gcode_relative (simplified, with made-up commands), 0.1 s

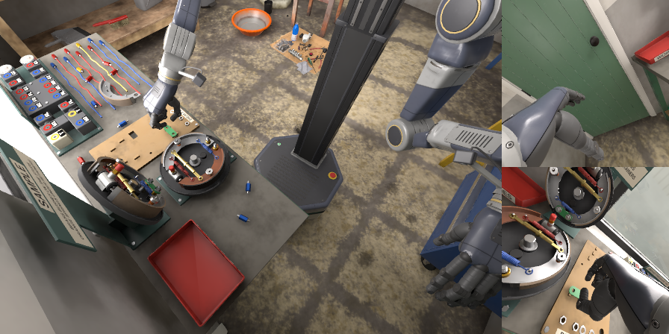R 465 -330 62, 1 0 -100, 99 -14 1, 6, tips 18 32 106, 18 62 107, 7 43 74, -10 41 66, -21 40 59. L 442 404 164, 29 0 -96, -96 0 -29, 96, tips 15 12 123, 21 -106 124, 4 -106 125, -13 -107 122, -28 -104 102. Base. Camera 700 138 640, -40 -27 -88, -59 81 2

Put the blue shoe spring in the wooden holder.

T1 G91 G1 X-0.3 Y18.8 Z11.3 A0.0 B0.0 C0.0 S4.6
T1 M100 (thumb) 0.2 3.7 -1.6
T1 M100 (index) 0.1 -2.6 -1.2
T1 M100 (middle) 1.0 0.0 -1.3
T1 M100 (ring) 1.0 0.0 -1.3
T1 M100 (little) 0.0 1.0 -1.3
